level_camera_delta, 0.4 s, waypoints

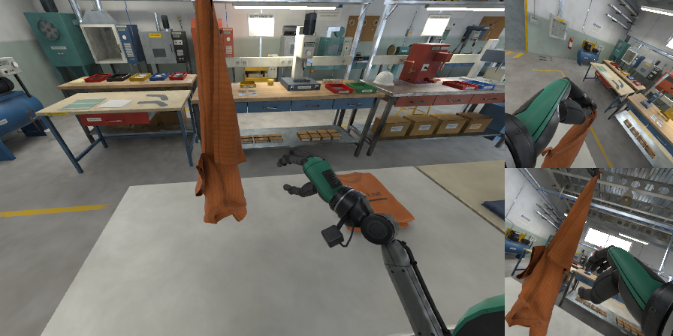R 83 304 383, -56 54 63, -20 -82 53, 45, tips 15 17 124, 21 77 125, 4 77 125, -13 78 122, -28 79 109. L -101 -106 495, 4 49 87, 99 7 -9, 0, tips 9 -46 122, 23 -50 126, 4 -51 127, -13 -47 122, -28 -49 110. Base. Head -11 36. Camera 713, 0 59 81, 100 0 0

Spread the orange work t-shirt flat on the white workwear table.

R495497509500502501501t500500500i500500500m500500500r500500500l500500500 L498500503511491475501t512462476i494527485m501517490r500500500
